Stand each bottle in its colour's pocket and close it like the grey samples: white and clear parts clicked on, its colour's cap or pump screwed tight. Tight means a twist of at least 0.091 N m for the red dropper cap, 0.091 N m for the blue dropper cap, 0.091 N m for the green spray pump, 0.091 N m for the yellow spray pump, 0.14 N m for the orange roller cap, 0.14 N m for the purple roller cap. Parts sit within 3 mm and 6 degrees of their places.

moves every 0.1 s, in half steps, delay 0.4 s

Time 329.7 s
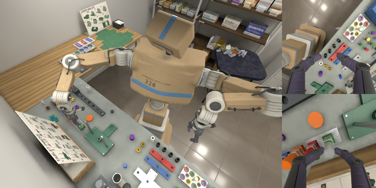C553 R393741369500600500542500409021t500481646i500519646e407642414 L579694327500600499503499400037t500527646i500473647e630605327

R503500505i500470486
hold
R503504505
R503508503
R503512505
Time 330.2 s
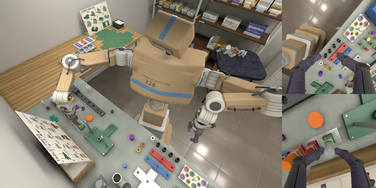C553 R393741369500600500542500409020t500482645i500519646e407642414 L579694327500600499503499400037t500527646i500473647e630605327

R503516505
hold
hold
hold
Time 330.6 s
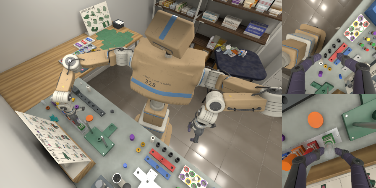C553 R393742369500600500542500409020t500483645i500519646e407643414 L579694327500600499503499400037t500527646i500473647e630605327

hold
R503504503t500510497i500484495
R503498503t500501500i500499500
R503498503t500498500i500502500
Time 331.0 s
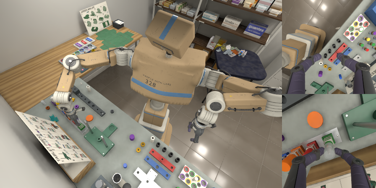C553 R393743369500600499542500409020t500483645i500519645e407643414 L579694327500600500503500400037t500527646i500473647e630605327

R502494502t500496500i500504500
R503470503
R505436503t500500499i500499500
R513404507t500491500i500509500
R526386512t500490501i500510501
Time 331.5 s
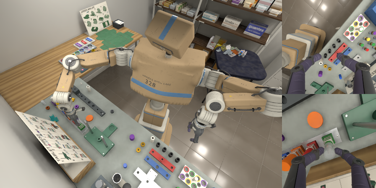C553 R393742369500600500542500409024t500480645i500521646e407643413 L579694327500600500503500400037t500527646i500473647e630605327

R548390525t500490501e498450536
R570404534e500452539
R594430537e502460529
R610458530e504470509
